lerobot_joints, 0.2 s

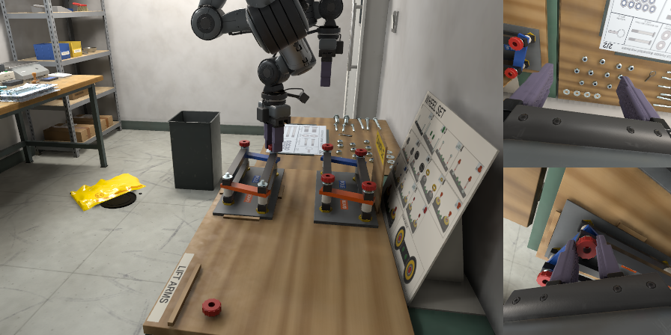R joints 29 5 -96 82 -64 -58 -63, 160 51 897, 0 -1 -100, 64 -77 1, 29. L joints -24 0 2 125 2 -101 -5, 292 262 1049, 0 0 -100, 0 100 0, 94. Torso joints 697. Base. Camera 298 -998 1267, -17 91 -38, 98 19 -1
{"right_j1.pos": 29.1, "right_j2.pos": 4.5, "right_j3.pos": -96.2, "right_j4.pos": 82.3, "right_j5.pos": -64.0, "right_j6.pos": -58.1, "right_j7.pos": -62.9, "right_grip.pos": 31, "left_j1.pos": -23.8, "left_j2.pos": -0.4, "left_j3.pos": 2.2, "left_j4.pos": 125.2, "left_j5.pos": 2.5, "left_j6.pos": -101.5, "left_j7.pos": -4.6, "left_grip.pos": 100, "t1.pos": 696.7, "forward.pos": 0.0, "left.pos": 0.0, "turn_left.pos": 0.0}

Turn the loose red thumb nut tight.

{"right_j1.pos": 29.0, "right_j2.pos": 4.6, "right_j3.pos": -96.1, "right_j4.pos": 82.3, "right_j5.pos": -63.9, "right_j6.pos": -58.0, "right_j7.pos": -62.8, "right_grip.pos": 22, "left_j1.pos": -23.8, "left_j2.pos": -0.4, "left_j3.pos": 2.2, "left_j4.pos": 125.2, "left_j5.pos": 2.5, "left_j6.pos": -101.5, "left_j7.pos": -4.6, "left_grip.pos": 100, "t1.pos": 696.7, "forward.pos": 0.0, "left.pos": 0.1, "turn_left.pos": 0.0}
